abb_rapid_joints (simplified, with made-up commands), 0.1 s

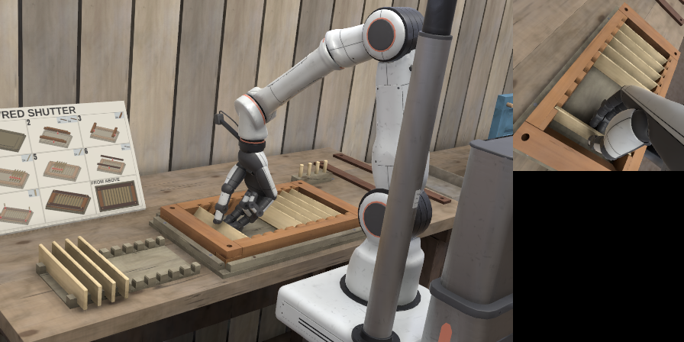R joints -6 5 125 -17 59 84, 490 88 57, 1 58 -81, -3 -81 -58, 16, tips 22 48 177, 34 86 178, 9 85 178, -14 58 88, -31 56 81. Torso joints 465. Base. Camera -679 1062 725, 70 -63 -33, -64 -76 11
MoveAbsJ [-6.5,5.5,124.7,-17.4,58.9,83.5], v10, fine, tool0;
g_MoveTo 15.8;
Set_thumb [21.6,48.5,177.0];
Set_index [34.0,85.8,177.9];
Set_middle [9.0,85.4,178.1];
Set_ring [-14.1,57.5,87.9];
Set_little [-31.2,56.3,80.7];
Set_torso [464.7];
Set_base [0.0,0.0,0.0];

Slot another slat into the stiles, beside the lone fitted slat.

MoveAbsJ [-6.5,3.0,123.6,-19.4,63.3,82.5], v150, fine, tool0;
g_MoveTo 13.8;
Set_thumb [21.6,49.5,177.0];
Set_index [34.0,83.8,177.9];
Set_middle [9.0,83.4,178.1];
Set_ring [-14.1,57.5,93.9];
Set_little [-30.2,55.3,84.7];
Set_base [0.0,0.1,0.0];
